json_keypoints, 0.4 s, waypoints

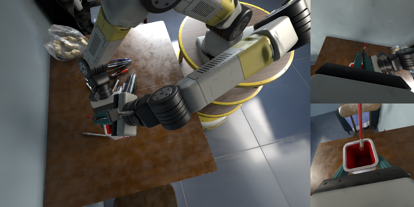R 332 -667 890, 70 6 -71, 8 -100 0, 81. L 344 -685 1057, -27 -77 -57, -96 23 15, 7. Camera 530 -534 1518, -39 6 -92, 23 97 -3
{"right": {"points": [247.6, -673.7, 974.9, 327.8, -616.4, 890.0, 336.1, -716.7, 889.8]}, "left": {"points": [376.7, -592.5, 1125.9, 331.3, -682.1, 1059.0, 357.2, -688.3, 1055.0]}}

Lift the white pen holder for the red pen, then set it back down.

{"right": {"points": [247.7, -673.5, 975.0, 328.4, -621.5, 890.1, 335.7, -711.2, 889.9]}, "left": {"points": [367.9, -579.6, 1053.8, 325.4, -669.9, 986.4, 345.0, -674.6, 983.4]}}
